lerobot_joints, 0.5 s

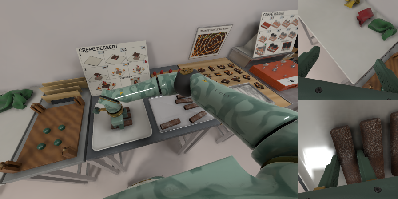R joints 81 0 -104 77 -127 89 -35, 426 55 22, 0 -1 -100, 100 0 0, 32. L joints 118 129 -74 127 101 -100 -119, 240 642 372, 58 50 -65, 65 -76 -1, 102. Torso joints 377. Base. Head -15 50. Camera 127 -20 549, 62 -17 -77, -26 -97 0
{"right_j1.pos": 81.3, "right_j2.pos": -0.4, "right_j3.pos": -103.7, "right_j4.pos": 77.3, "right_j5.pos": -127.3, "right_j6.pos": 88.7, "right_j7.pos": -34.8, "right_grip.pos": 29, "left_j1.pos": 117.9, "left_j2.pos": 129.2, "left_j3.pos": -74.2, "left_j4.pos": 126.5, "left_j5.pos": 101.1, "left_j6.pos": -100.5, "left_j7.pos": -118.7, "left_grip.pos": 93, "t1.pos": 376.8, "forward.pos": 0.0, "left.pos": 0.0, "turn_left.pos": 0.0, "pan.pos": -15.0, "tilt.pos": 50.0}

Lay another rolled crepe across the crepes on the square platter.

{"right_j1.pos": 87.5, "right_j2.pos": 12.2, "right_j3.pos": -103.2, "right_j4.pos": 96.0, "right_j5.pos": -126.2, "right_j6.pos": 91.3, "right_j7.pos": -32.8, "right_grip.pos": 32, "left_j1.pos": 117.8, "left_j2.pos": 129.2, "left_j3.pos": -74.2, "left_j4.pos": 126.6, "left_j5.pos": 101.1, "left_j6.pos": -100.5, "left_j7.pos": -118.6, "left_grip.pos": 93, "t1.pos": 376.9, "forward.pos": 0.1, "left.pos": 0.0, "turn_left.pos": 0.0, "pan.pos": -15.0, "tilt.pos": 50.0}
